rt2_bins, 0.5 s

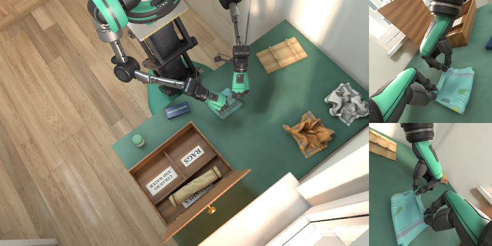R 507 -14 862, 10 8 -99, 76 64 13, 0, tips 16 36 125, 24 48 125, 8 51 126, -10 43 56, -22 42 51. L 510 72 863, 9 -7 -99, -77 63 -12, 0, tips 16 -38 125, 26 -49 125, 9 -51 126, -10 -43 56, -22 -42 51. Base. Camera 953 -352 2203, -34 11 -93, 58 80 -12

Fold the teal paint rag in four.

0 141 129 108 127 129 128 255 128 128 128 128 128 128 128 128 128 128 128 128 128 128 128 140 129 109 129 129 128 255 128 128 128 128 128 128 128 128 128 128 128 128 128 128 128 128 128 128
